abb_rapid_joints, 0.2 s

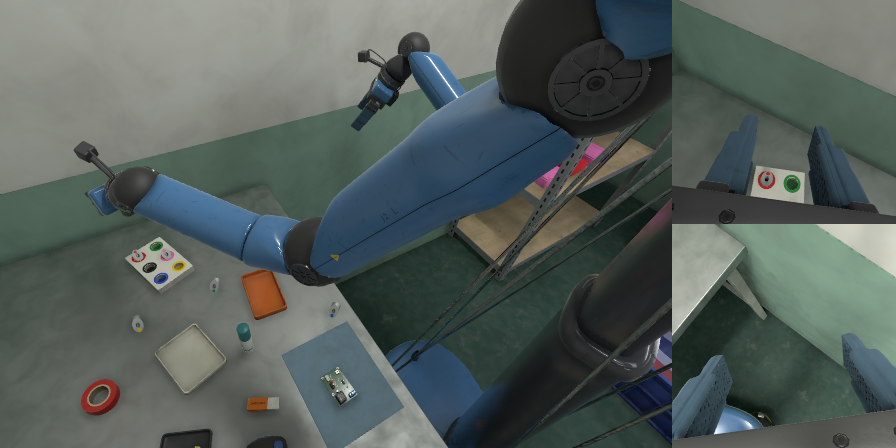R joints 13 10 107 17 -92 144, 572 -260 262, 46 20 -87, 45 -89 3, 94. L joints 16 26 69 22 -40 154, 762 362 260, 85 0 -53, 0 -100 0, 44. Torso joints 830. Base. Camera 54 523 780, 41 -56 -72, -77 -63 5
T_ROB_R: MoveAbsJ [12.8,10.1,107.0,17.1,-92.2,144.3], vmax, fine, tool0;
T_ROB_R: g_MoveTo 94.0;
T_ROB_L: MoveAbsJ [16.5,26.4,68.9,21.6,-40.3,154.4], vmax, fine, tool0;
T_ROB_L: g_MoveTo 44.2;
Set_torso [830.1];
Set_base [0.0,0.0,0.0];

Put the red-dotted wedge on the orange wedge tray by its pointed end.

T_ROB_R: MoveAbsJ [12.8,10.4,107.4,17.1,-93.0,144.5], vmax, fine, tool0;
T_ROB_L: MoveAbsJ [16.4,26.5,69.6,21.3,-41.0,154.8], vmax, fine, tool0;
Set_torso [814.3];
Set_base [0.2,-0.1,0.0];
